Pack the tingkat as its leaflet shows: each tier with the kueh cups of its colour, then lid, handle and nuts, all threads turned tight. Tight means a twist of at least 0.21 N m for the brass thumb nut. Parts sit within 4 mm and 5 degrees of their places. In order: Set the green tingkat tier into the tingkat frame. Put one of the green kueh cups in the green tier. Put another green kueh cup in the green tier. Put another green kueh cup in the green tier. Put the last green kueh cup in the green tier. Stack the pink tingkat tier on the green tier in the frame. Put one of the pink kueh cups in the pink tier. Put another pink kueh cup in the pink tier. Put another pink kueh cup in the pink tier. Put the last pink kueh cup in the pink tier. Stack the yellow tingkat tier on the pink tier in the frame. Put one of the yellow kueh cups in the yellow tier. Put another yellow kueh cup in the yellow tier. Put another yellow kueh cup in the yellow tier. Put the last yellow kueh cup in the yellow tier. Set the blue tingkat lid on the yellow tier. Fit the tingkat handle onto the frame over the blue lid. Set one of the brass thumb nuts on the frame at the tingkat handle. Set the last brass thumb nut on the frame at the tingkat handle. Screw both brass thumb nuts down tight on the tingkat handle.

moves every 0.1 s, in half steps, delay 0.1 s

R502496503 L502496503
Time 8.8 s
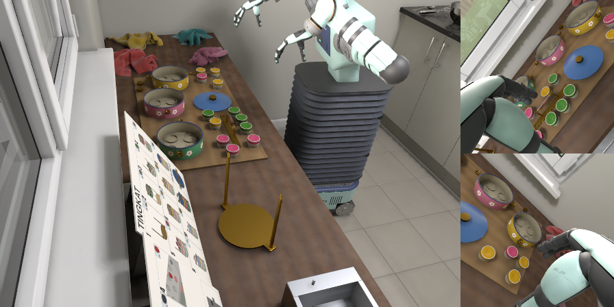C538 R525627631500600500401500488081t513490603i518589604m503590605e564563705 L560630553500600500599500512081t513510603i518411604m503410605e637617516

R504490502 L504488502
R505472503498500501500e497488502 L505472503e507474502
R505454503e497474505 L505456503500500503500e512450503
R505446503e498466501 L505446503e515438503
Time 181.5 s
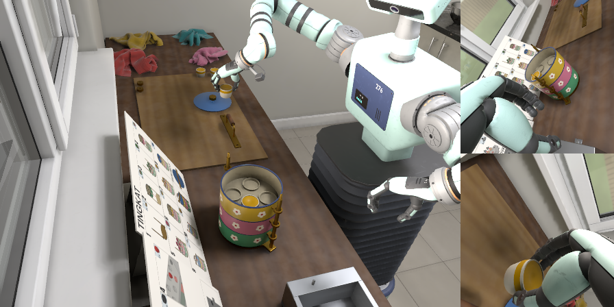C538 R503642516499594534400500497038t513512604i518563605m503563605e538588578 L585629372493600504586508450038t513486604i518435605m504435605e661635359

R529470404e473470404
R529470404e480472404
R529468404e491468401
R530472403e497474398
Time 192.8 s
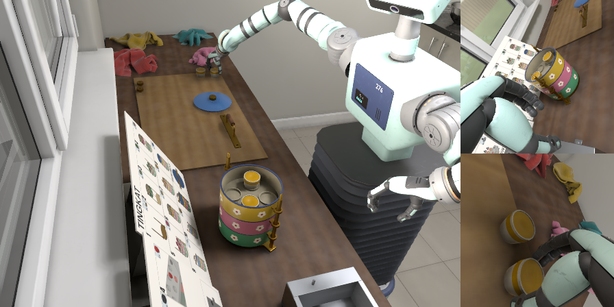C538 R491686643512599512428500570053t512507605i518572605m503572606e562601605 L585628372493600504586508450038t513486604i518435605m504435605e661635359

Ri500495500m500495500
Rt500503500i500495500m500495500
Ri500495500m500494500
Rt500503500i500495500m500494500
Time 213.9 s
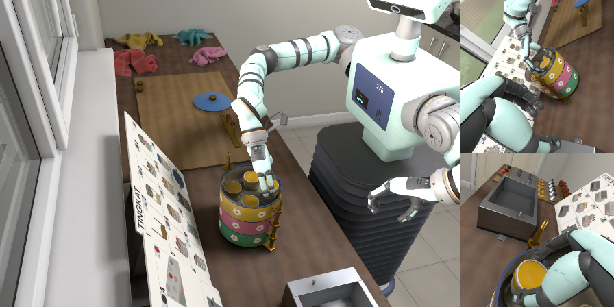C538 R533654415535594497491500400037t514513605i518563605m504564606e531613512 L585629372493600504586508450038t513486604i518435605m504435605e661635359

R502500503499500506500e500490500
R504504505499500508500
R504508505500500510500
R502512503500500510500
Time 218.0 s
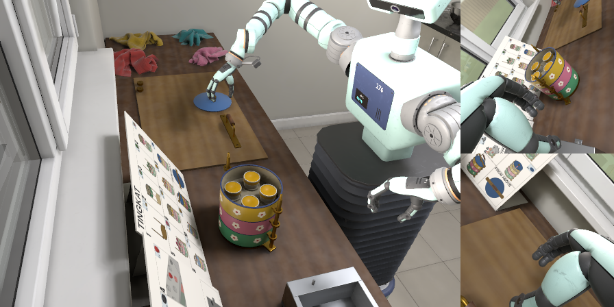C538 R499656528504600492411500455053t513506605i518572606m504572606e558592601 L585628372493600504586508450038t513486604i518435605m504435605e661635359

R480520604506528501500
R483520605504526502500
R484522606505526503500
R484522606507526502500
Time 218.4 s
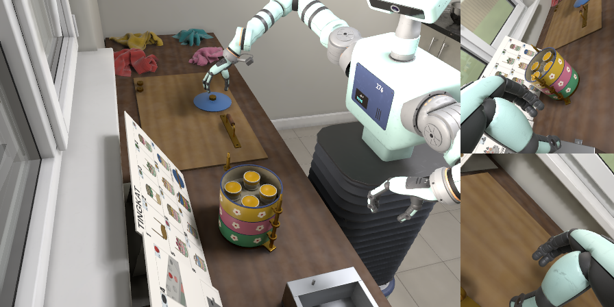C538 R495661552501600495403500474053t513506605i518572606m504572606e568591606 L585628372493600504586508450038t513486604i518435605m504435605e661635359

R483522605506526501500
R485526601506526501500
R490540581506522501500
R492554557503516500500
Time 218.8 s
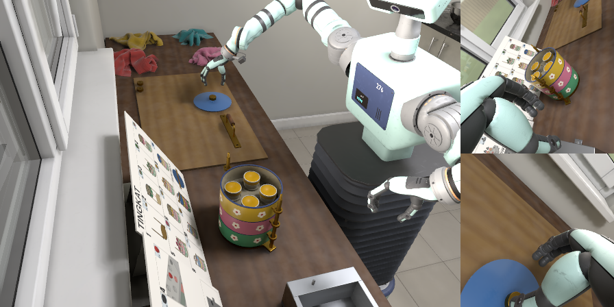C538 R492668574500600499400500494053t513506605i518572606m504572606e573591609 L585628372493600504586508450038t513486604i518435605m504435605e661635359

R496552531
R500538510
R501518502
R503504500
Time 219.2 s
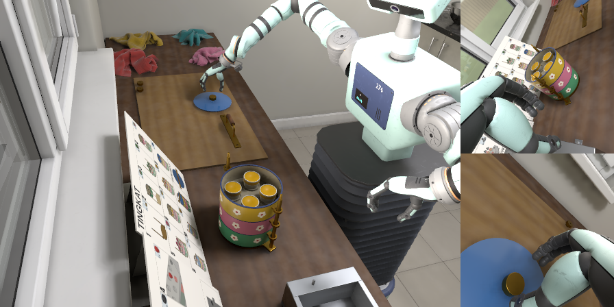C538 R491678580500600500400500499053t513506605i518572606m504572606e570594608 L585628372493600504586508450038t513486604i518435605m504435605e661635359

hold
hold
R502514499i500498500m500497500
R502532499501502502500t500503500i500497500
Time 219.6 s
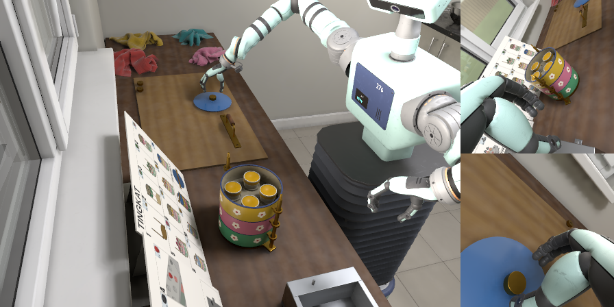C538 R491679580500600500400500499053t513506605i518572606m504572606e570594608 L585628372493600504586508450038t513486604i518435605m504435605e661635359

R502536499
R500532500500500500500
R503518500t500500499i500499500m500498500
Rt500507499i500494499m500496499
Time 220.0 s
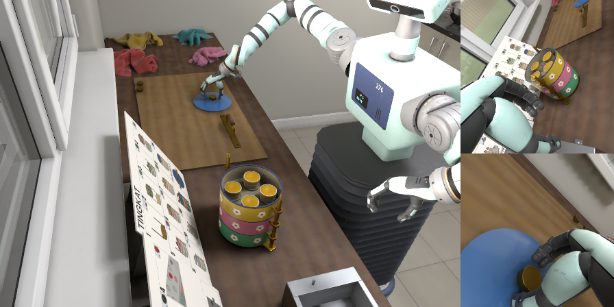C538 R491687580500600500400500499048t513509605i518569606m504570606e567598607 L585628372493600504586508450038t513486604i518435605m504435605e661635359

Rt500499500i500499500m500499500
Rt499500500i500501500m500501500
Rt500498500
hold
R501498502
hold
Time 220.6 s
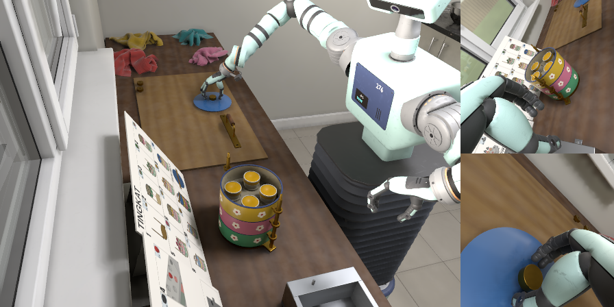C538 R491687580500600500400500499046t513510604i518568605m504569606e567598607 L585628372493600504586508450038t513486604i518435605m504435605e661635359

R501498502
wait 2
Rt500503500i500497500m500497500
Rt500506500i500495500m500495500
Ri500495500m500495500
Rt500505500i500495500m500494500
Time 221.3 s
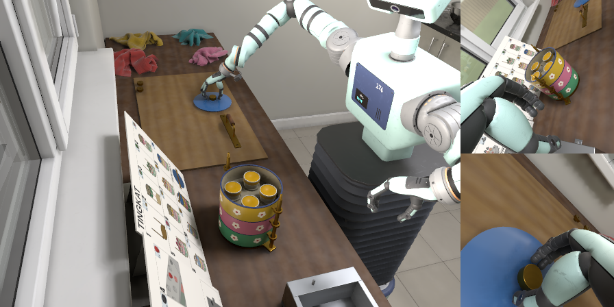C538 R491687580500600500400500499039t513513604i518565605m504565606e567598607 L585628372493600504586508450038t513486604i518435605m504435605e661635359

Rt500504500i500495500m500494500
Rt500504500i500495500m500494500
Rt500504500i500495500m500494500
Rt500504500i500495500m500494500
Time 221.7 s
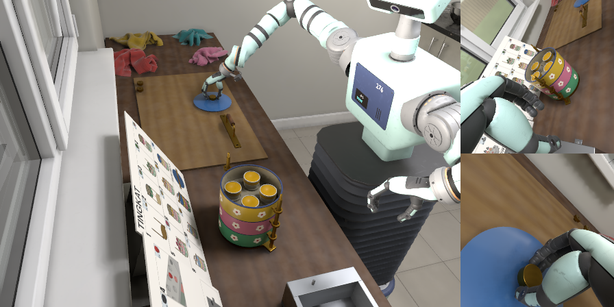C538 R491687580500600500400500499028t513518604i518559605m504558606e567598607 L585628372493600504586508450038t513486604i518435605m504435605e661635359

Rt500499500i500495500m500499500
Rt500504499i500498499m500498499
Rt501513497i500494498m500496498
Rt501520495i500491497m500494498
R503494500t501515496i500492498m500496498
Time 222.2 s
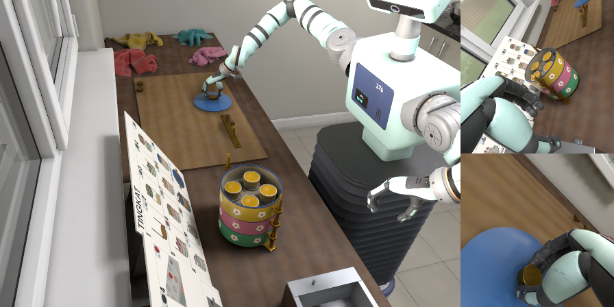C538 R491687580500600500400500499024t513520604i518556605m504556605e567598607 L585628372493600504586508450038t513486604i518435605m504435605e661635359

R503478500i499491498m500494498
R502458499
R502432493500498500500
R505414483500494500500t501515496
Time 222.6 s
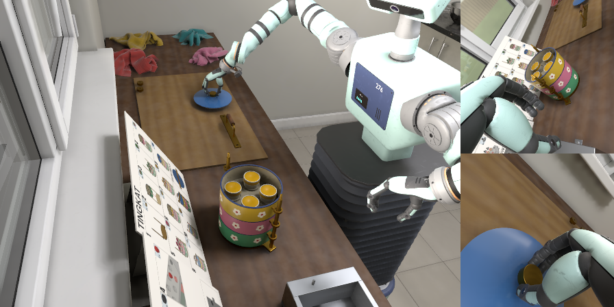C538 R491681580500600500400500499023t513520604i518556605m503556605e568596608 L585628372493600504586508450038t513486604i518435605m504435605e661635359

R508412461500486500500t501517496i500489497m500493498
R511422436500478500500t501519495i500488496
R513440413499470498500t501520494i499487496m501492497
R515454402499466498500
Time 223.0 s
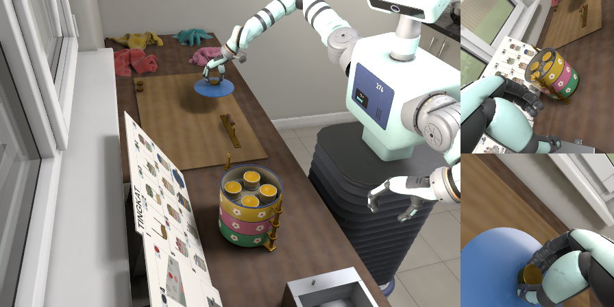C538 R492664569500600501401500486023t513521604i518556605m503556606e573590609 L585628372493600504586508450038t513486604i518435605m504435605e661635359

R515462396500464500500
R517462395498464501500
R517462398497464500500
R518462400499464498500
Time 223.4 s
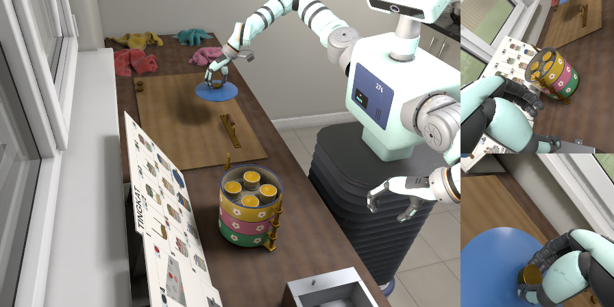C538 R495656546500600501408500460023t513521604i518556605m504556606e568591607 L585628372493600504586508450038t513486604i518435605m504435605e661635359

R519464398500464500500e452500471
R519462398498464501500
R521462400497464500500
R523462400499466498500
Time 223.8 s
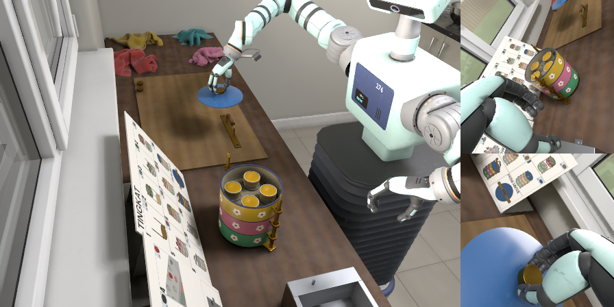C538 R499648524500600501423500436023t513521604i518556605m504556606e558592601 L585628372493600504586508450038t513486604i518435605m504435605e661635359

R525462399500466500500
R526462401498464501500
R525462402497464500500
R525464402497464500500
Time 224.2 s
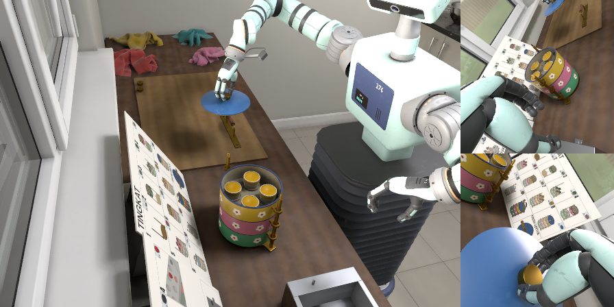C538 R504640501500600501443501418023t513521604i518556605m504556606e546592590 L585628372493600504586508450038t513486604i518435605m504435605e661635359

R526466401498464501500
R526468401500464500500
R526472401500464500500e459496415
R527476398498464501500
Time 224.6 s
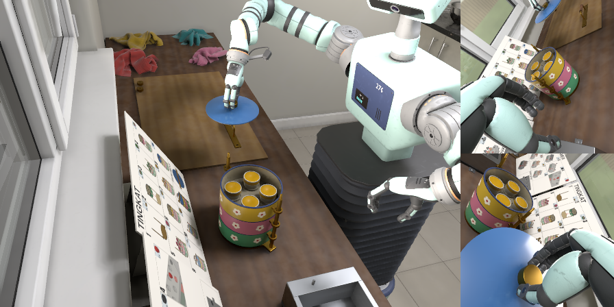C538 R509634478500600501468501405023t513521604i518556605m504556606e535592574 L585628372493600504586508450038t513486604i518435605m504435605e661635359

R525482396497464500500
R524488397497462500500
R522490399498462501500
R521494397498464501500
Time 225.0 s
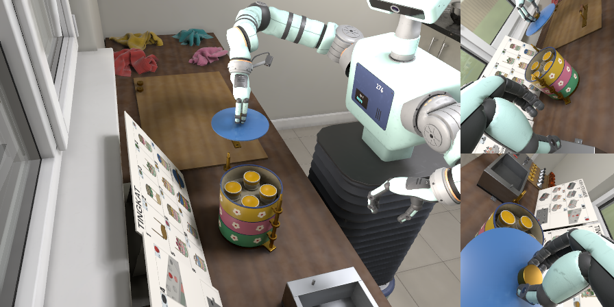C538 R514631455501600501497501400023t513521604i518556605m504556606e527593552 L585629372493600504586508450038t513486604i518435605m504435605e661635359

R523496396498464501500
R523498396498464501500
R521502397498464501500
R520510403498466501500
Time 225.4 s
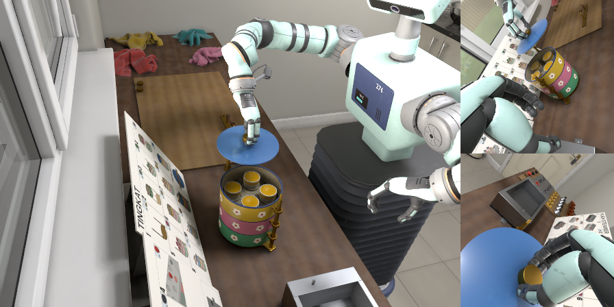C538 R518631431500600501525501403023t513521604i518556605m504556606e527597526 L585629372493600504586508450038t513486604i518435605m504435605e661635359

R516534429498474501500
R509556457498484501500
R504554482497492502500
R500540500e502520493
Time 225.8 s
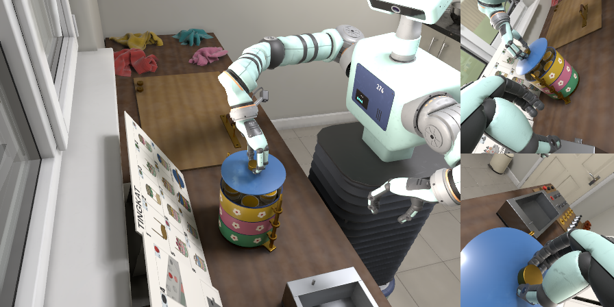C538 R521640416500600501542501409023t513521604i518556605m504556606e534604504 L585629372493600504586508450038t513486604i518435605m504435605e661635359

R499518506
R501502504
hold
hold
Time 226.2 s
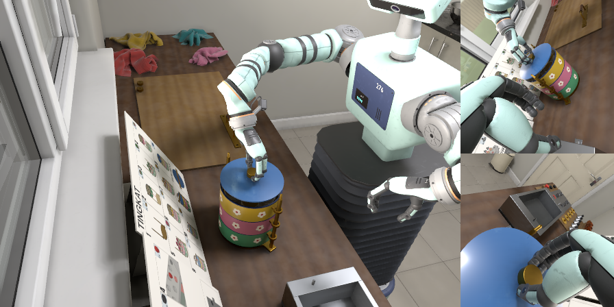C538 R521644416500600500542500409023t513521604i518556605m504556606e534606504 L585628372493600504586508450038t513486604i518435605m504435605e661635359

hold
hold
R502496506
R503496508
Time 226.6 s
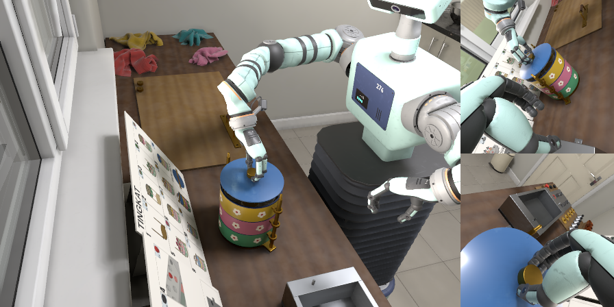C538 R521644416500600500542500409023t513521604i518556605m504556606e534606504 L585629372493600504586508450038t513486604i518435605m504435605e661635359

hold
hold
hold
R502508503499500498500
R501520504496500498500
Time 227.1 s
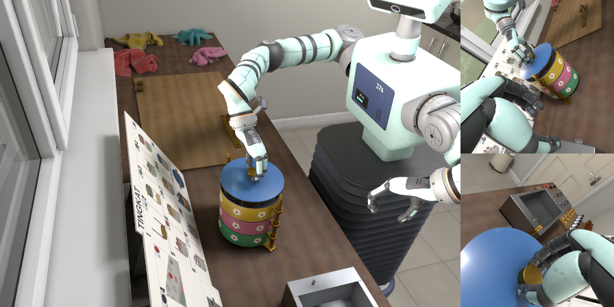C538 R521644416500600500542500409023t513521604i518556605m504556606e534606505 L585629372493600504586508450038t513486604i518435605m504435605e661635359

R501520504
R502516506
R502508503
hold
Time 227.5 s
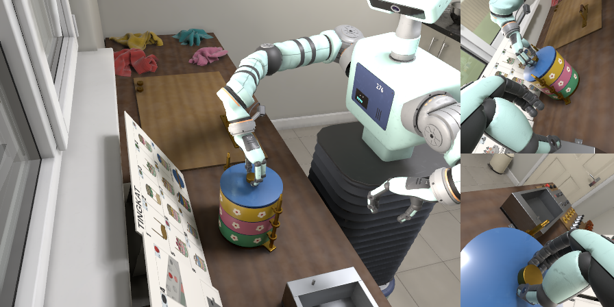C538 R521649417501600499542498409023t513521604i518556605m504556606e533610506 L585629372493600504586508450038t513486604i518435605m504435605e661635359

hold
R502498503
Rt501515496i500491497m500494498
Rt500505499i500497499m500498499
Rt500499500i500501500m500501500
Rt500499500m500501500
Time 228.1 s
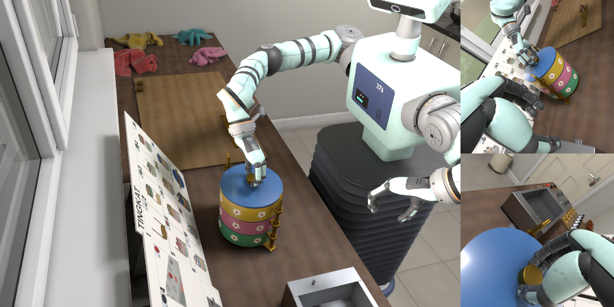C538 R521650417500600499542498409025t513519604i518557605m503556606e533610506 L585629372493600504586508450038t513486604i518435605m504435605e661635359

R502496503t500498500i500502500m500502500
R502480503t500498500i500502500m500502500
R501462507500502500500t500495500i500506500m500507500
R500446523500510500500t500491500i500510500m500511500
R499440544500518500500t500493500
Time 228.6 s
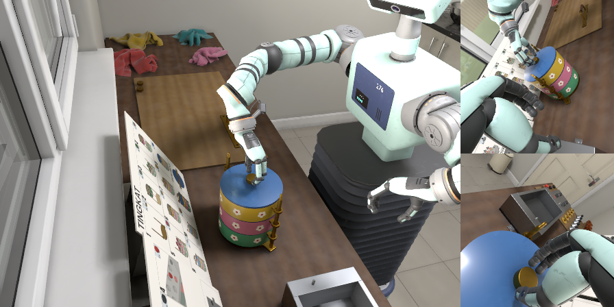C538 R521646417500600499542499409031t513517604i518560605m503560606e533608506 L585629372493600504586508450038t513486604i518435605m504435605e661635359

R495456565500526500500t500496500
R492478580500532500500e472472593
R491494586502536499500e479474600
R491500586502536499500e487478594
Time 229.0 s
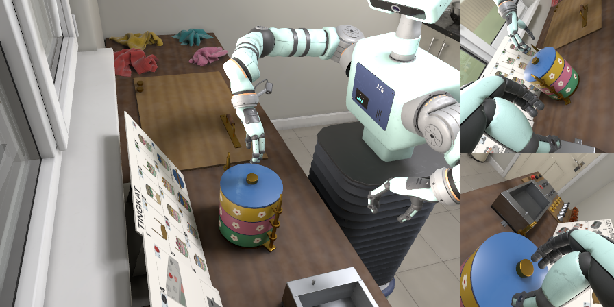C538 R520637429499600498523499403046t513510604i518568605m503569606e527601523 L585629372493600504586508450038t513486604i518435605m504435605e661635359

R493504585500536497500e495480591
R493506585502536499500
R493508585502536499500
R490510584500536500500
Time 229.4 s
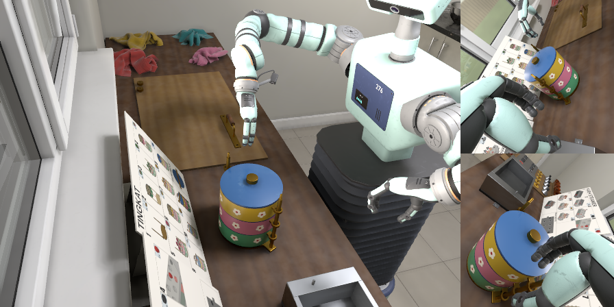C538 R518638448500600499495499400046t513510604i518568605m503569606e526596545 L585628372493600504586508450038t513486604i518435605m504435605e661635359

R489514583500534500500
R489520583502534499500
R489522583502536499500
R489526583502536499500
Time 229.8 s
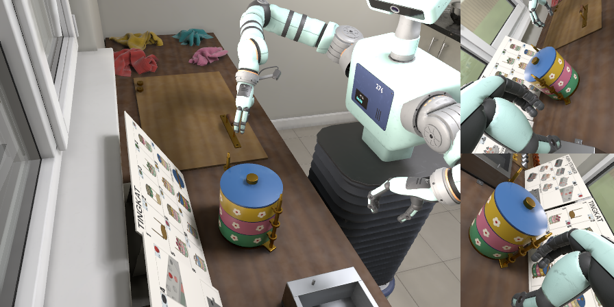C538 R515642466499600498469498405046t513510604i518568605m503569606e530593562 L585628372493600504586508450038t513486604i518435605m504435605e661635359

R489528583502536499500
R487530584503536500500
R487530584503536500500
R491530583502536499500
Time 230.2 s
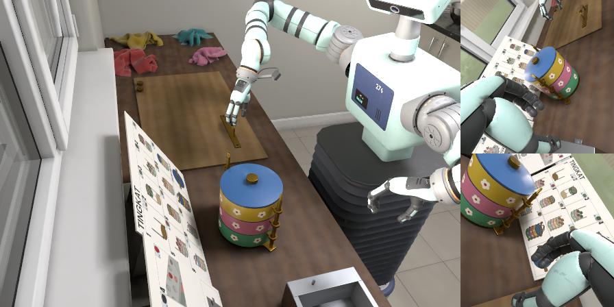C538 R513649484499600499443499418046t513510604i518568605m503569606e536594577 L585628372493600504586508450038t513486604i518435605m504435605e661635359

R493530582500536500500
R494530583500536500500
R495532585502536499500
R497532584502536499500
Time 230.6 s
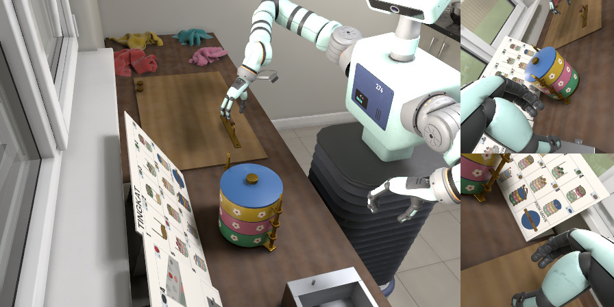C538 R511656502500600499423499437046t513510604i518568605m503569606e544595589 L585628372493600504586508450038t513486604i518435605m504435605e661635359

R497530584502536499500
R497530584500534500500
R498532575501532502500
R499534564503528500500
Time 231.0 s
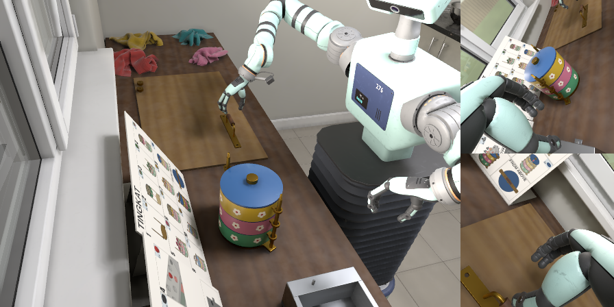C538 R510664521500600499409500460046t513510604i518568605m503569606e554596598 L585628372493600504586508450038t513486604i518435605m504435605e661635359

R501534540502516499500
R501530517500506500500e497506500
R501516504
R501504502
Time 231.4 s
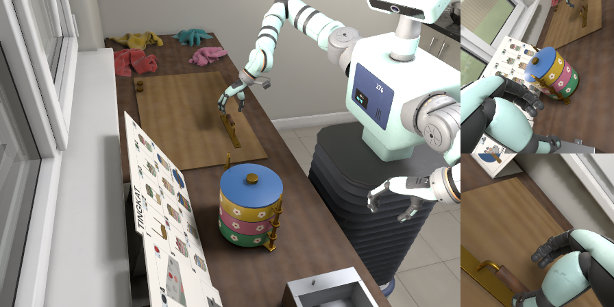C538 R510672530500600500404500473046t513510604i518568605m503569606e557598601 L585628372493600504586508450038t513486604i518435605m504435605e661635359

hold
hold
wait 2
R502498499
R502498496
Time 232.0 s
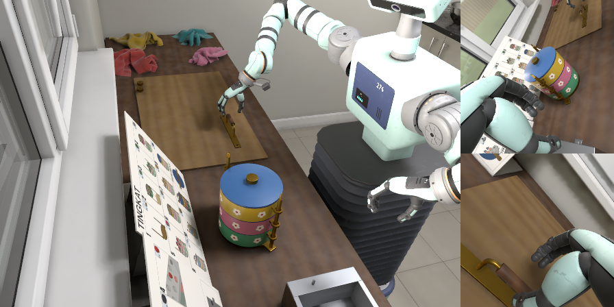C538 R510672530500600500404500473046t513510604i518568605m503569606e556598601 L585628372493600504586508450038t513486604i518435605m504435605e661635359

hold
hold
hold
R501514504t500505500i500495500m500494500
